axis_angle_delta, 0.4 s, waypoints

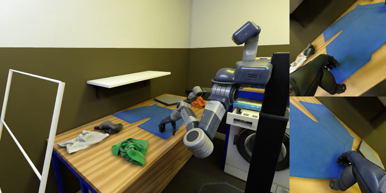R 484 -154 830, -1 0 -100, 100 1 -1, 62, tips 15 8 124, 21 85 126, 4 85 125, -12 86 122, -27 87 109. L 397 214 831, 0 -1 -100, -100 5 0, 63, tips 15 -8 124, 21 -86 126, 4 -86 125, -12 -86 122, -27 -87 109. Base. Camera -110 1013 1354, 64 -72 -28, -75 -66 -3

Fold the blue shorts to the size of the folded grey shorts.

right position: 0.0 0.0 -1.4; gripper: 6.3; thumb: 0.0 0.0 0.0; index: 0.0 0.0 0.0; middle: 0.0 0.0 0.0; ring: 0.0 0.0 0.0
left position: 0.0 -0.1 -1.3; gripper: 6.3; thumb: 0.0 0.0 0.0; index: 0.0 0.0 0.0; middle: 0.0 0.0 0.0; ring: 0.0 0.0 0.0
base: 0.0 0.0 0.0
